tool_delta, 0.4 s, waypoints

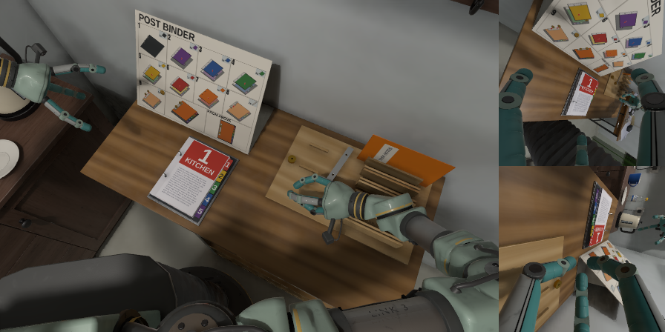R 102 753 248, -78 52 36, -27 -79 55, 19, tips 0 -18 147, 15 8 146, -16 9 147. L -422 632 465, 70 71 12, 57 -65 50, 142, tips 0 82 147, 71 -41 147, -71 -41 147. Base. Camera 866, -2 92 40, 100 3 0

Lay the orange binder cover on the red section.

R428499378545498460501t500499501i500500500m500499500 L500500500500500500500 B500500500
